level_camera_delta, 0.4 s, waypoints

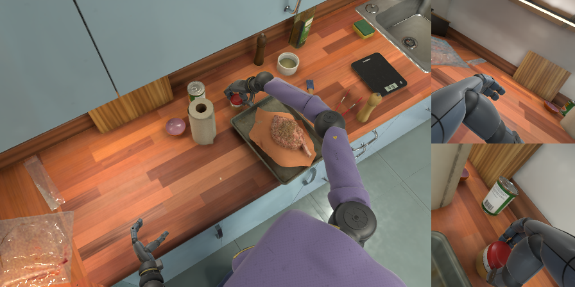R 75 1149 780, 1 100 1, -81 0 58, 47, tips 16 8 106, 26 71 107, 7 71 107. L -221 1115 245, 35 34 87, 93 0 -37, 79, tips 17 7 105, 26 -88 107, 7 -88 107. Camera 1199, -1 89 45, 100 1 0

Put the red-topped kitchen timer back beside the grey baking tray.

R500499500500500500508t500495500i500505500m500505500 L500500500500500500501t500500500i500500500m500500500
